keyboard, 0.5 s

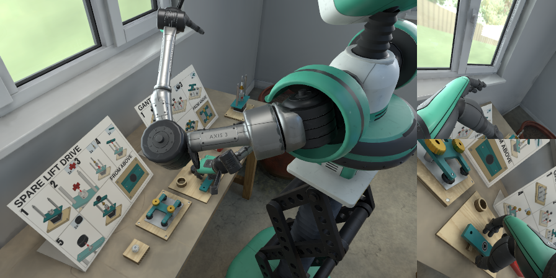R 0 813 715, 15 94 31, -89 -1 45, 50, tips 15 14 125, 24 80 126, 6 80 126, -10 40 66, -22 39 59. L -69 295 925, 49 54 69, 74 15 -65, 96, tips 15 12 123, 21 -106 124, 4 -106 125, -13 -107 122, -28 -104 102. Base. Camera 844, 0 65 76, 100 0 0

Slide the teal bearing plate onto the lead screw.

R> x26 thumb 0 14 0 index 0 -15 0 middle 0 -15 0
